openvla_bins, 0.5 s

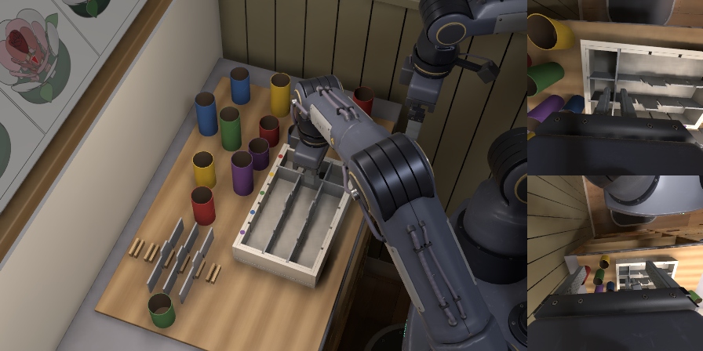R 268 -105 1198, 1 58 82, -35 77 -54, 110. L 96 -5 1358, 1 57 82, -39 76 -53, 17. Base. Camera 1183, -1 -58 -82

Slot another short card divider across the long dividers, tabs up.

128 128 128 128 128 128 255 102 137 104 128 155 166 40 128 128 128
